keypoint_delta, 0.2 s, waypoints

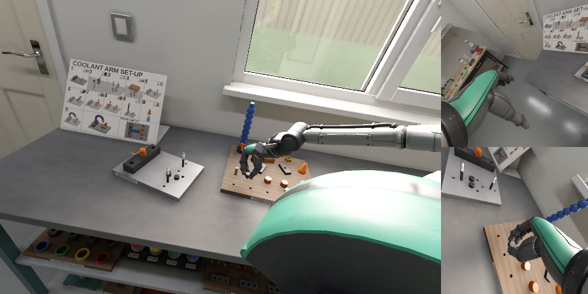R 153 407 507, 1 100 0, -54 1 84, 10, tips 15 34 124, 24 58 126, 6 60 125, -10 42 57, -22 41 52. L -357 1 225, 0 100 0, 80 0 -60, 96, tips 15 12 123, 21 -106 124, 4 -106 125, -13 -107 122, -28 -104 102. Base. Head -53 26. Camera 489, 8 53 84, 99 -14 0

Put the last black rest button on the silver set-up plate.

R480497505490501505508501492t501509498i498494498m500496498r500500500l500500500 L500500500 B500500500
